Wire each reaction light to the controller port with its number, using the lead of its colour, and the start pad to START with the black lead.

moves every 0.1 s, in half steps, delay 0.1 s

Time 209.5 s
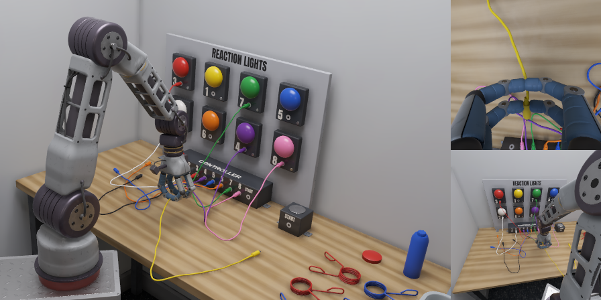C524 R475708617510599491426513566000t518495628i518504628m482511628r482490628e429579568

R424500579497498498500
R426502580497498498500
R429504582498498496500
R435508587
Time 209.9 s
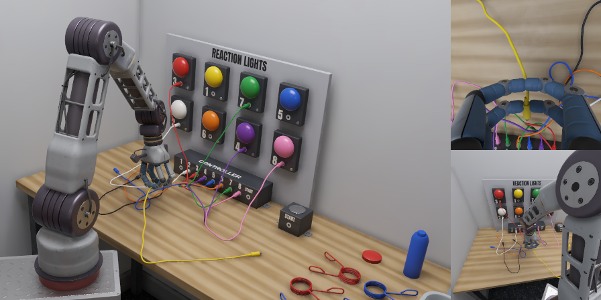C524 R459708633514598488425518564000t518495628i518504628m482511628r482490628e426581578

R446512592497500498500
R462518598495498497500
R481526601496498495500
R503532602498498496500
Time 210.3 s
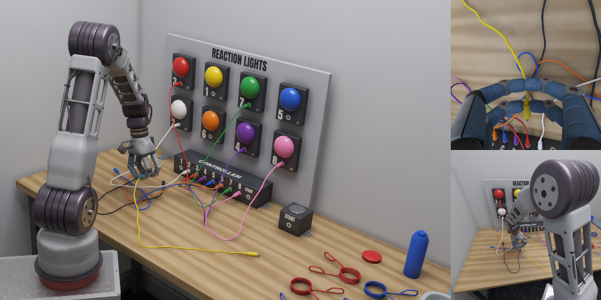C524 R449711653517598486425522562000t518495628i518504628m482511628r482490628e424588595

R518534597498498496500
R526534593
R533534583499500497500
R538532572499500497500
